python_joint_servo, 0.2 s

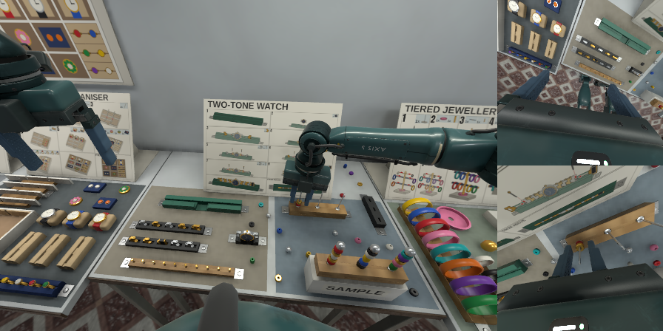R joints 89 45 -100 101 -93 80 79, 461 -198 55, 0 0 -100, -37 -93 0, 29. L joints 114 57 -88 108 -71 107 -126, 403 259 289, 1 0 -100, 0 -100 0, 110. Torso joints 313. Base. Camera 114 -10 490, 76 -9 -64, -11 -99 0
right.servo_j([1.549, 0.783, -1.746, 1.770, -1.626, 1.391, 1.372])
right.gripper.move(0.029)
left.servo_j([1.992, 0.996, -1.536, 1.884, -1.231, 1.862, -2.199])
left.gripper.move(0.110)
torso.move(0.313)
base.move(0.000, 0.000, 0.000)

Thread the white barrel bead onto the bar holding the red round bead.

right.servo_j([1.573, 0.787, -1.730, 1.775, -1.599, 1.423, 1.374])
